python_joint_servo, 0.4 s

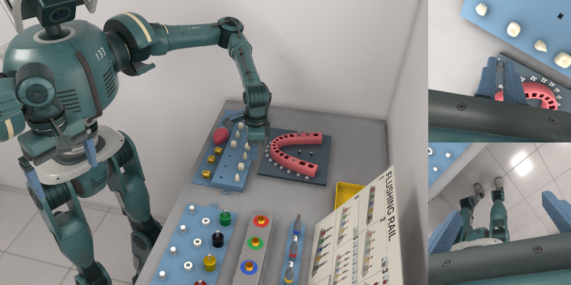R joints 127 54 -100 117 -62 98 -117, 358 -213 371, 0 0 -100, 0 -100 0, 110. L joints 73 70 -89 108 80 -77 81, 409 348 99, 0 0 -100, -67 74 0, 11. Torso joints 497. Base. Camera 997 -460 923, -54 58 -62, 74 67 -3
right.servo_j([2.209, 0.948, -1.739, 2.050, -1.080, 1.714, -2.034])
right.gripper.move(0.110)
left.servo_j([1.278, 1.226, -1.560, 1.878, 1.394, -1.350, 1.407])
left.gripper.move(0.011)
torso.move(0.497)
base.move(0.000, 0.000, 0.000)

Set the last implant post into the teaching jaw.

right.servo_j([2.208, 0.948, -1.739, 2.051, -1.080, 1.714, -2.034])
left.servo_j([1.295, 1.212, -1.553, 1.684, 1.438, -1.339, 2.087])
left.gripper.move(0.000)
